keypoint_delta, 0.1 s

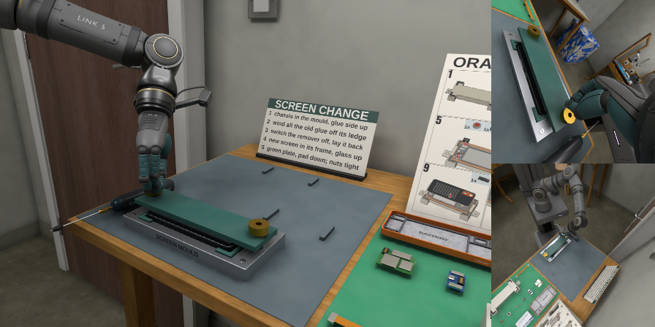R -135 225 509, 1 100 -1, -7 -1 -100, 0, tips 19 43 99, 15 47 104, 5 48 104. Base. Camera 286, 1 34 94, 100 -2 0

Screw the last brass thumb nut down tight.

R496490504497501511500501495t494479505i505509501m500509501 B500500500
